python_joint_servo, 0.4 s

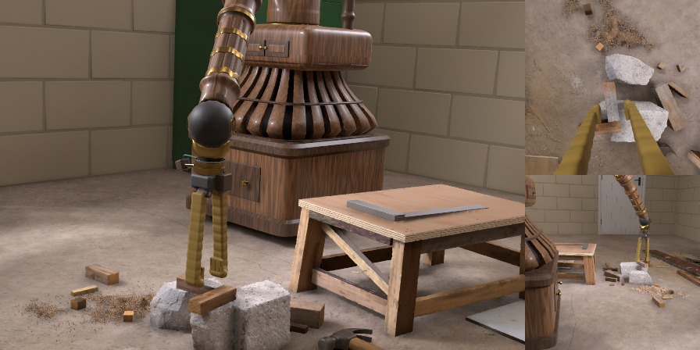R joints -34 93 44 0 43 -66, 928 618 158, -1 -1 -100, -98 -18 1, 58. Camera 1877 1690 638, -71 -68 -18, -70 71 5
arm.servo_j([-0.598, 1.626, 0.774, -0.002, 0.758, -1.155])
arm.gripper.move(0.058)

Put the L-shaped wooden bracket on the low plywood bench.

arm.servo_j([-0.599, 1.652, 0.748, -0.004, 0.745, -1.153])
arm.gripper.move(0.042)
